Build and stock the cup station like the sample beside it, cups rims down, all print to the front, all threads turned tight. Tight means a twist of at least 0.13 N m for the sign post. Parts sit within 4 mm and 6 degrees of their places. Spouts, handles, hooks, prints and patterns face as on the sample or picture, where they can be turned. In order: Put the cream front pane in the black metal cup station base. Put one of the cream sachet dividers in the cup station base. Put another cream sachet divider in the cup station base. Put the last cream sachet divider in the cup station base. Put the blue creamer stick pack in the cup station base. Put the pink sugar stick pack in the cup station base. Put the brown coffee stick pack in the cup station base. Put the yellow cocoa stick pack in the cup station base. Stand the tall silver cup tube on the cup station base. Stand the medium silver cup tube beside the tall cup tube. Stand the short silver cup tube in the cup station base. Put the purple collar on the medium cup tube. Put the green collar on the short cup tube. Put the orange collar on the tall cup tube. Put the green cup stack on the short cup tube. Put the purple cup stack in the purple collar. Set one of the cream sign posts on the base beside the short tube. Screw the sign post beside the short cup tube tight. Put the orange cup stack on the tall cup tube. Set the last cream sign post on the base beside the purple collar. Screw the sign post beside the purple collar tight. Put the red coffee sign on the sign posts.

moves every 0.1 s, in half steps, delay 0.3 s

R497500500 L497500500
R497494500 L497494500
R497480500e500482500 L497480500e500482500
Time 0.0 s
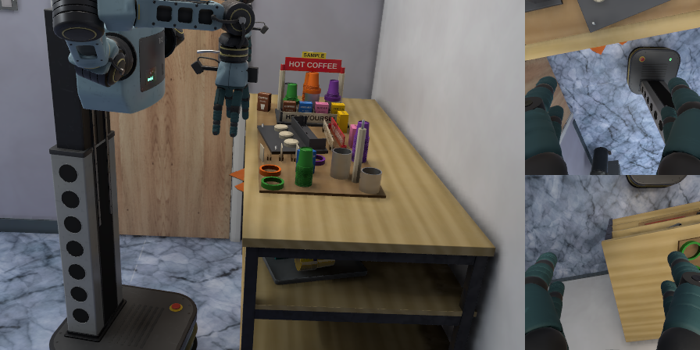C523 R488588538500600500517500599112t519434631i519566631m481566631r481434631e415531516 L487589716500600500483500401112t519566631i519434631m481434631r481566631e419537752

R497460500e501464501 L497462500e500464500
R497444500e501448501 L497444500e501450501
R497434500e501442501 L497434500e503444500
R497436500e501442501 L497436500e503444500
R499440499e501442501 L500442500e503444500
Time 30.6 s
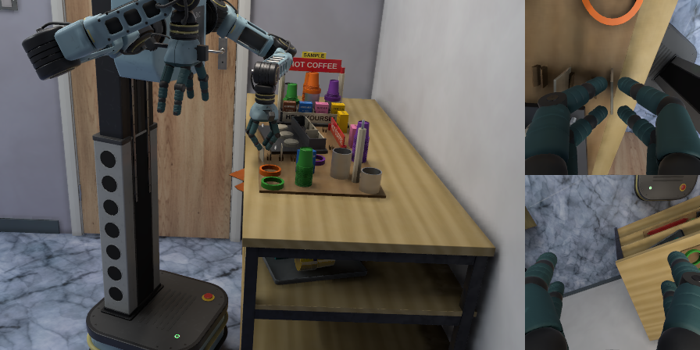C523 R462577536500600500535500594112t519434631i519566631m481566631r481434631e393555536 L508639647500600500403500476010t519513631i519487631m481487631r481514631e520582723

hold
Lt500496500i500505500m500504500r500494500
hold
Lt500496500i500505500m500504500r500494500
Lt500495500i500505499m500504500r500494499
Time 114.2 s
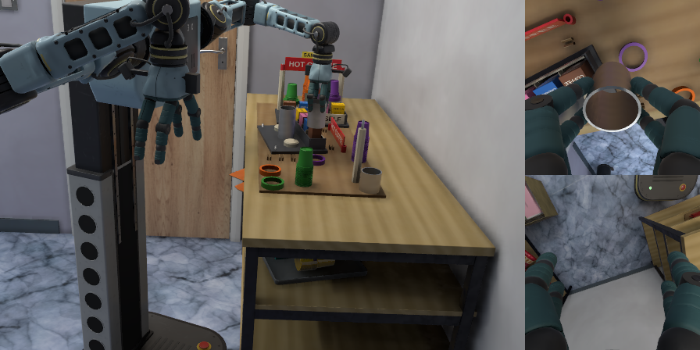C523 R465577468500600500535500594112t519434631i519566631m481566631r481434631e396555467 L549608664500600500482500402036t519526630i519473631m481470631r481529631e486541706

L458464591501436501500
L460464589500436500500
L460466589500436500500
L458468591500436500500
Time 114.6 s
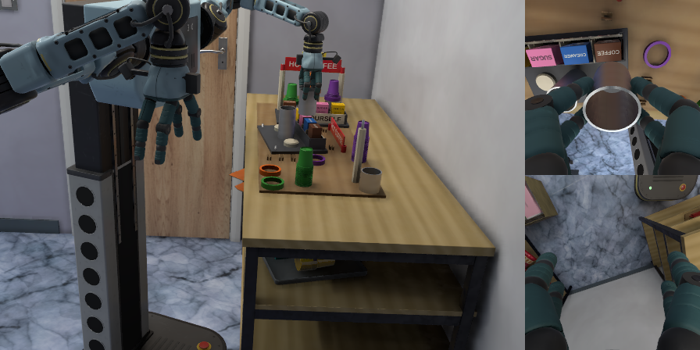C523 R465577468500600500535500594112t519434631i519566631m481566631r481434631e396555467 L542602679500600500518500402036t519526630i519473631m481470631r481529631e473529706

L458474591501436501500
L458480591501438501500e453480490
L460490589501438501500
L460504589500438500500
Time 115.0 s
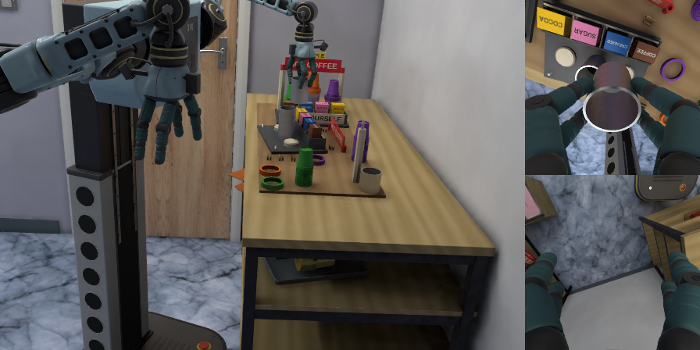C523 R465577468500600500535500594112t519434631i519566631m481566631r481434631e396555467 L535597696500600500557500418036t519526630i519473631m481470631r481529631e463523705

L460530587500438500500
L464554579500444500500
L472580562501456501500
L481596543501470501500
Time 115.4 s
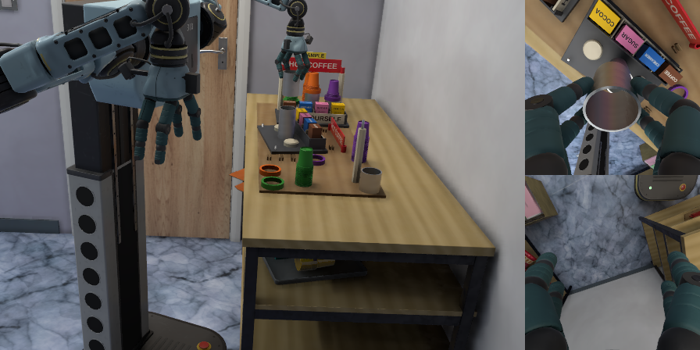C523 R465577468500600500535500594112t519434631i519566631m481566631r481434631e396555467 L530598709500600499579499439036t519526630i519473631m481470631r481529631e457521703

L487606524
L493604510503492500500
L496588501
L499566499
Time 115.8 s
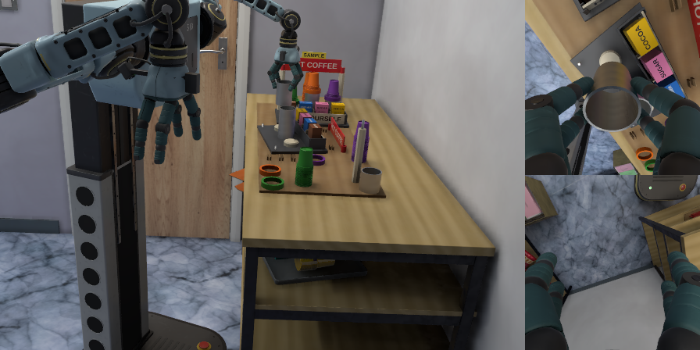C523 R465577468500600500535500594112t519434631i519566631m481566631r481434631e396555467 L526612718500600499590500457036t519526630i519473631m481470631r481529631e459523705

L499538499
hold
hold
hold
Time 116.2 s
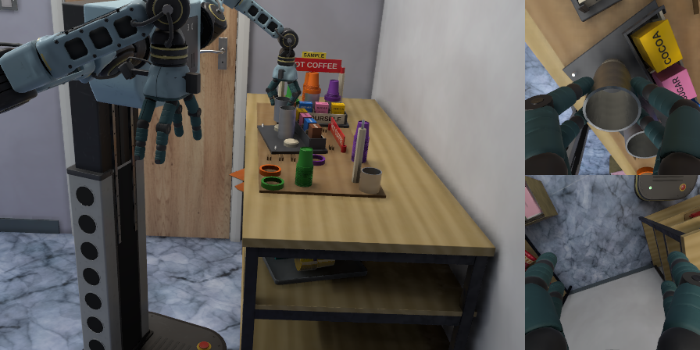C523 R465577468500600500535500594112t519434631i519566631m481566631r481434631e396555467 L526625718500600500591500458036t519526630i519473631m481470631r481529631e464527706

hold
L499498499i501514497m501514497r501485496
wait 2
L499498499
hold
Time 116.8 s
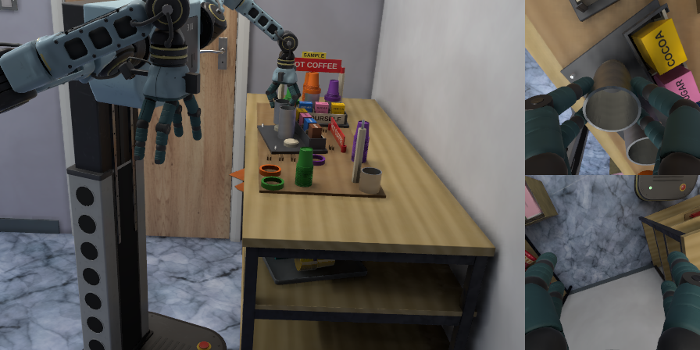C523 R465577468500600500535500594112t519434631i519566631m481566631r481434631e396555467 L526626718500600500591500458036t519526630i519473631m481470631r481529631e464527706

hold
L500508500499500501500
L501516501497500503500
L501522501
L500524500e509518506
L497522500
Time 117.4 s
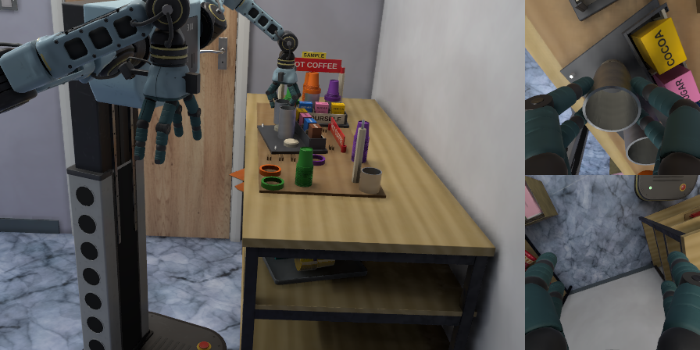C523 R465577468500600500535500594112t519434631i519566631m481566631r481434631e396555467 L526626718499600500591501458036t519526630i519473631m481470631r481529631e465528706

L497520500
L497516500
L497514500
hold
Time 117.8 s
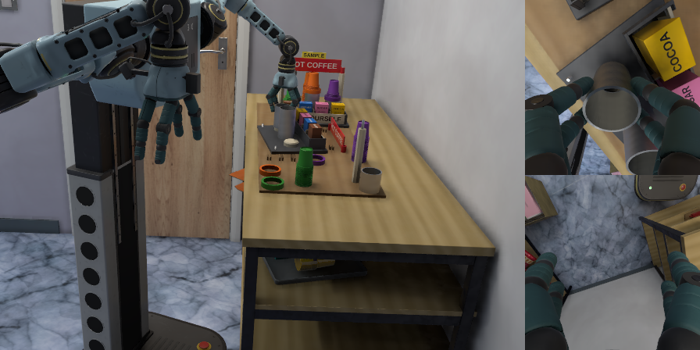C523 R465577468500600500535500594112t519434631i519566631m481566631r481434631e396555467 L527630718498600499591501458036t519526630i519473631m481470631r481529631e467530707

hold
hold
Lt499495499i501511497m501511498r501489497
Lt500498499i500504499m500504499r500496499
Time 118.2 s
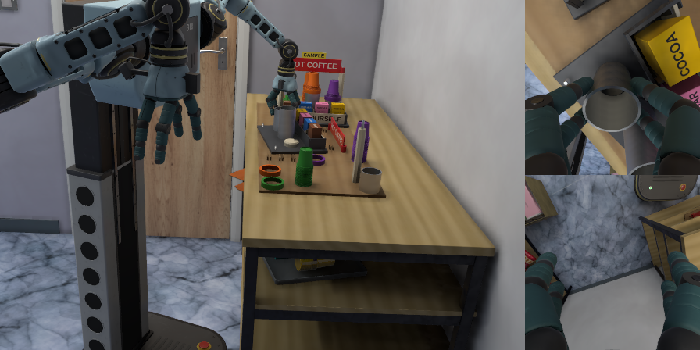C523 R465577468500600500535500594112t519434631i519566631m481566631r481434631e396555467 L526633718498600499591501458036t519526630i519473631m481470631r481529631e468531707

Lt500501500i500499500m500499500r500501500
L500500500t500503500i500497500m500497500r500503500
Lt500505500i500495500m500495500r500505500
Lt500510500i500491500m500492500r500508500
Lt500508501m500494500r500506500
Li500495500m500498500r500502500
L499496499m500501500
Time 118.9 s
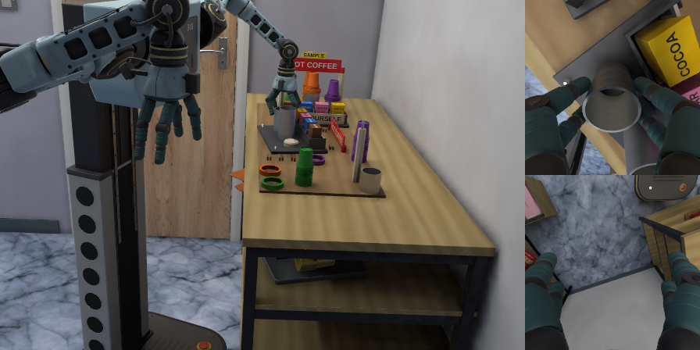C523 R465577468500600500535500594112t519434631i519566631m481566631r481434631e396555467 L526633718498600499591501458048t519532630i519468631m481465631r481534631e468531707

L499482499
L499462499
L499432499
L501410490
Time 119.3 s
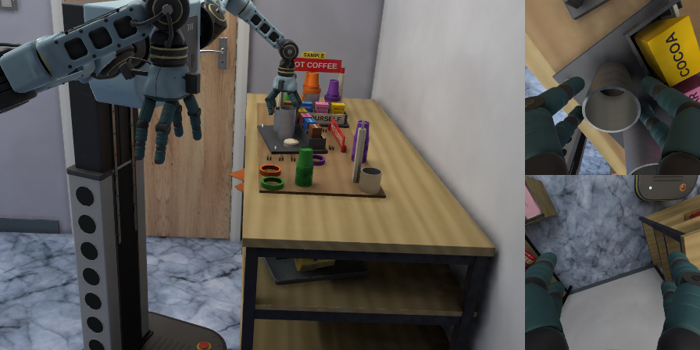C523 R465577468500600500535500594112t519434631i519566631m481566631r481434631e396555467 L527632718498600499591501458058t519537631i519463631m481463631r481537631e467531707

L514402466501498499500
L529410436503496500500
L543432408504494499500
L554454388506494500500e528502500
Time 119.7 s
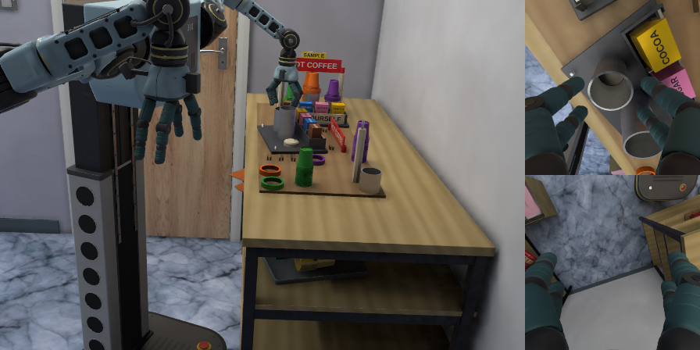C523 R465577468500600500535500594112t519434631i519566631m481566631r481434631e396555467 L528617715499600500591501459058t519537631i519463631m481463631r481537631e463526706

L560470376504494499500
L561478375504492499500
L563480374504492499500
L560482374506492497500
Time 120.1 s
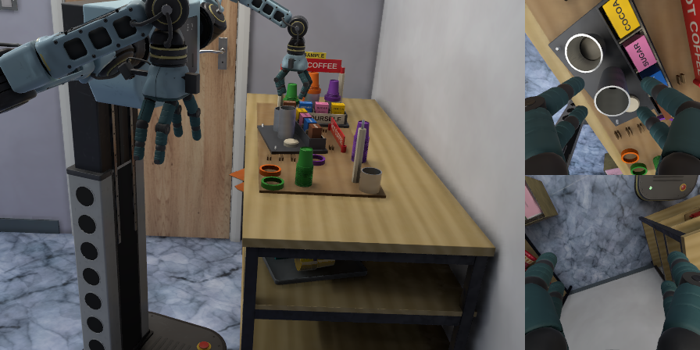C523 R465577468500600500535500594112t519434631i519566631m481566631r481434631e396555467 L535610700499600503592502462058t519537631i519463631m481463631r481537631e466524705

L561482372506492497500
L560480374506492497500
L561480372506492497500
L560480374504492496500
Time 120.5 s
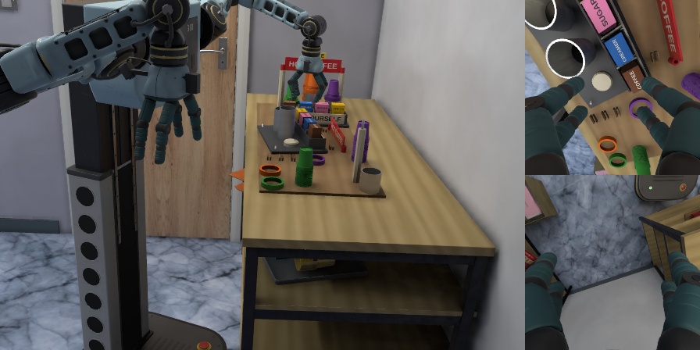C523 R465577468500600500535500594112t519434631i519566631m481566631r481434631e396555467 L546607679500600507594503466058t519537631i519463631m481463631r481537631e479532706

L561482375504490496500e621654437
L560482374504490496500
L560480371506492497500e618594394
L560480368508494497500e611548387
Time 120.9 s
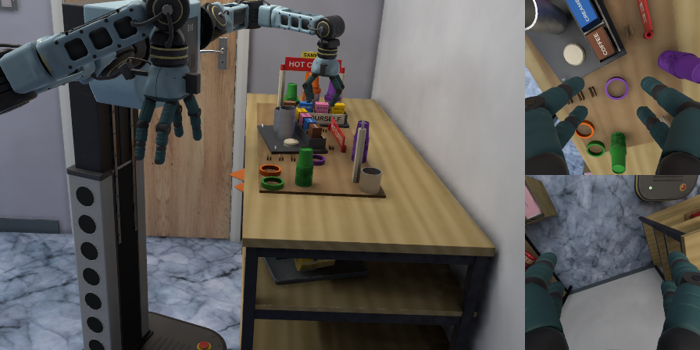C523 R465577468500600500535500594112t519434631i519566631m481566631r481434631e396555467 L556604658501600510595502470058t519537631i519463631m481463631r481537631e497554701

L561478369508494497500e604510383
L561478369507494496500e592480386
L561478372507492496500e580460388
L560480374506492494500e570448383
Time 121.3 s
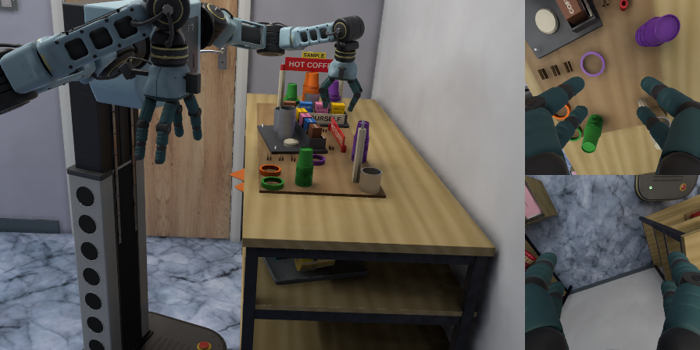C523 R465577468500600500535500594112t519434631i519566631m481566631r481434631e396555467 L566601637501599513597503475058t519537631i519463631m481463631r481537631e515566684

L560488376506492494500e560442376
L557502382506494494500e546446377
L553530398506494494500e532466382
L543558419
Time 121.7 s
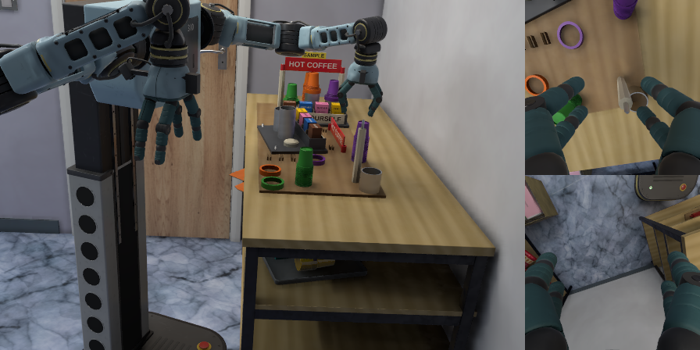C523 R465577468500600500535500594112t519434631i519566631m481566631r481434631e396555467 L576598615501598518598502480058t519537631i519463631m481463631r481537631e528559664

L528586449501496496500
L515602476
L506612494
L500610503
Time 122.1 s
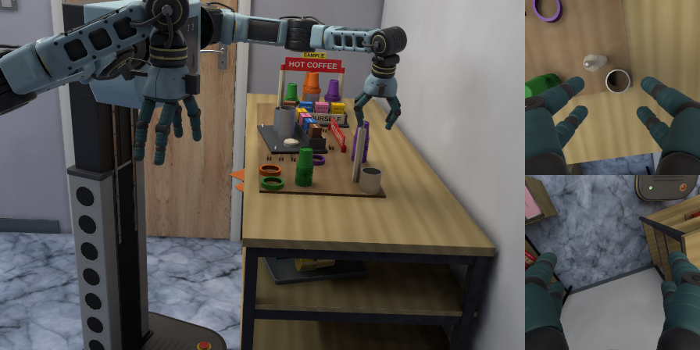C523 R465577468500600500535500594112t519434631i519566631m481566631r481434631e396555467 L584607599502598521599501483058t519537631i519463631m481463631r481537631e532556646

L499592504
L499570504
L499542504
hold
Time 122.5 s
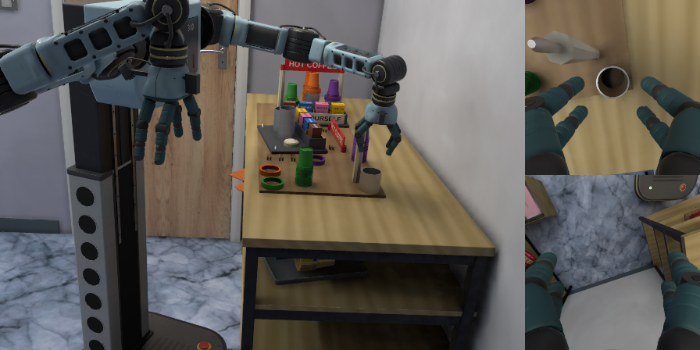C523 R465577468500600500535500594112t519434631i519566631m481566631r481434631e396555467 L584622598503598521599501483058t519537631i519463631m481463631r481537631e531563643

hold
hold
hold
hold
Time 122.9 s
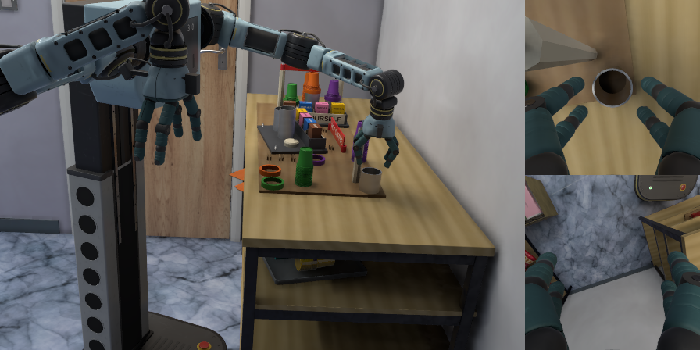C523 R465577468500600500535500594112t519434631i519566631m481566631r481434631e396555467 L584628599503598521599500483058t519537631i519463631m481463631r481537631e530565643

hold
L499498504
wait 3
L499512504
L499526504
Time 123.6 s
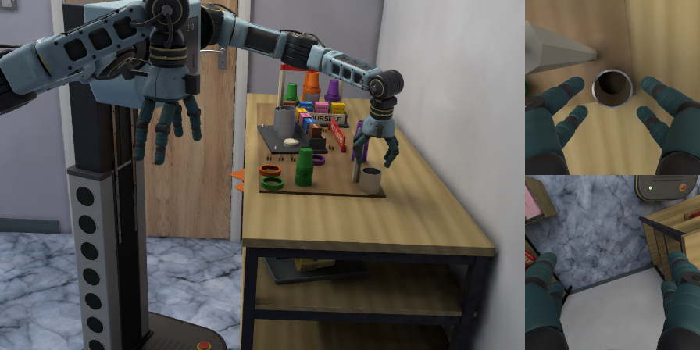C523 R465577468500600500535500594112t519434631i519566631m481566631r481434631e396555467 L584628599503598520599500483058t519537631i519463631m481463631r481537631e530565643

L499538504
L499542504
L497544503
L497544503
L497540503
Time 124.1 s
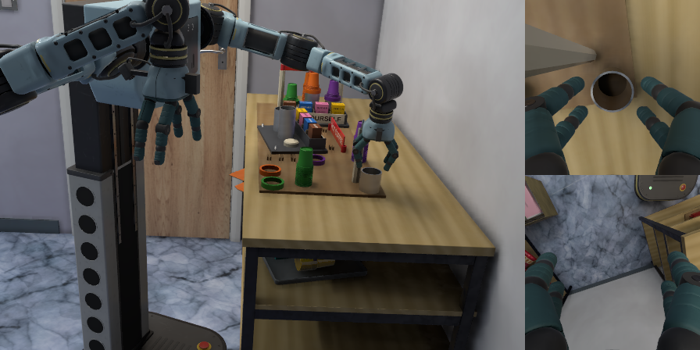C523 R465577468500600500535500594112t519434631i519566631m481566631r481434631e396555467 L585632599503598521599500483058t519537631i519463631m481463631r481537631e530567642

L497536503
L497524503
hold
hold
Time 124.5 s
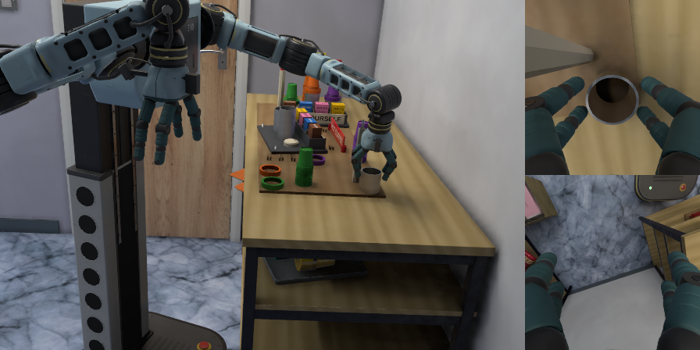C523 R465577468500600500535500594112t519434631i519566631m481566631r481434631e396555467 L584640599503598521599501483058t519537631i519463631m481463631r481537631e529570641

hold
hold
Lt499495500i500505500m500505500r500495500
hold
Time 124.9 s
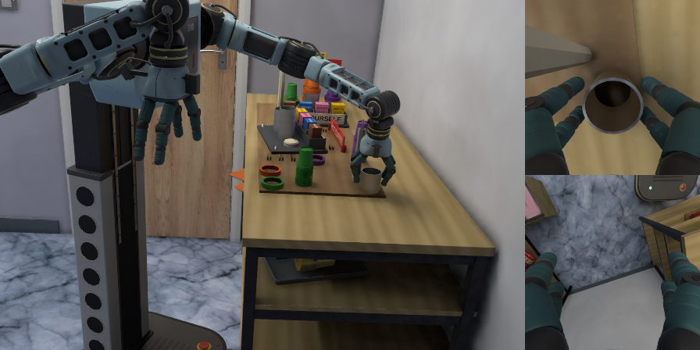C523 R465577468500600500535500594112t519434631i519566631m481566631r481434631e396555467 L584642599503598520599500483058t519537631i519463631m481463631r481537631e529571640

Lt500495500i500505500m500505500r500495500
Lt500495500i500505500m500505500r500495500
Lt500495500i500505500m500505500r500495500
Lt500495500i500505500m500505500r500495500
Lt500499500i500501500m500501500r500501500
